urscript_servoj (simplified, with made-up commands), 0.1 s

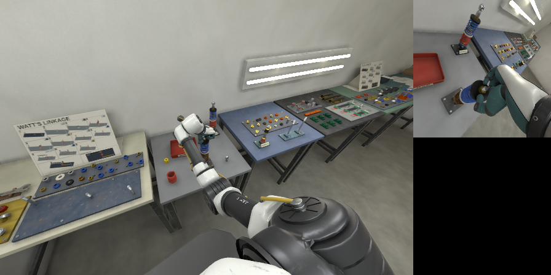R joints 34 2 76 -31 -93 62, 555 -343 242, 0 1 -100, 36 -93 -1, 16, tips 17 25 107, 17 69 108, 7 43 74, -10 40 66, -21 39 59. Torso joints 438. Base. Head -32 43. Camera 63 -47 807, 62 -39 -68, -53 -85 0
servoj([0.5897, 0.0417, 1.3296, -0.5493, -1.6315, 1.0749])
rq_move(213)
set_thumb([0.017, 0.025, 0.107])
set_index([0.017, 0.069, 0.108])
set_middle([0.007, 0.043, 0.074])
set_ring([-0.010, 0.040, 0.066])
set_little([-0.021, 0.039, 0.059])
set_torso([0.438])
set_base([0.000, 0.000, 0.0000])
set_head([-0.5601, 0.7492])

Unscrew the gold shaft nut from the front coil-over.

servoj([0.7353, 0.0091, 1.0595, -0.6515, -1.7988, 1.5030])
set_middle([0.007, 0.044, 0.073])
set_ring([-0.010, 0.040, 0.065])
set_base([0.000, 0.000, 0.0002])
set_head([-0.5583, 0.7493])
